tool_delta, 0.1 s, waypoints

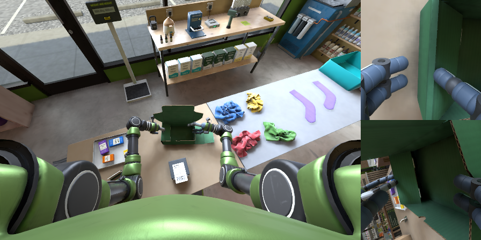R 86 823 404, -84 50 20, 49 87 -10, 73, tips 0 -46 145, 12 44 147, -12 44 147. L -156 848 389, 24 95 20, 97 -24 -4, 28, tips 0 23 146, 12 -22 146, -12 -22 147. Base. Head 0 60. Camera 1735, 0 87 50, 100 0 0

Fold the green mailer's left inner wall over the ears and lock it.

R497508508502498502522t500499501i500534493m500508499 L499500509469502501498t500497500i500500500m500501500 B500500500 E498500
